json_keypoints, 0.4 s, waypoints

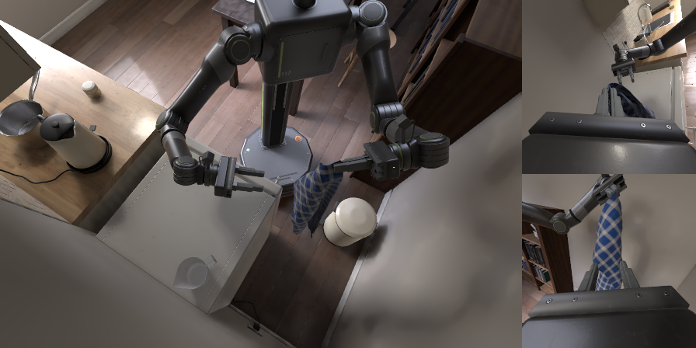R 555 -275 386, 34 93 -11, 93 -31 21, 40. L 617 -95 515, -15 -96 -23, -75 26 -60, 3. Camera 836 -354 1103, -38 11 -92, 25 97 1
{"right": {"points": [513.9, -387.4, 399.0, 527.0, -266.0, 379.4, 582.4, -284.7, 392.0]}, "left": {"points": [634.6, 20.0, 542.3, 608.0, -92.5, 508.0, 625.1, -98.4, 521.6]}}

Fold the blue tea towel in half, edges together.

{"right": {"points": [522.0, -404.3, 376.9, 530.2, -280.6, 379.8, 589.1, -300.5, 387.2]}, "left": {"points": [639.0, 6.2, 579.7, 612.2, -108.4, 554.2, 630.4, -112.5, 561.4]}}
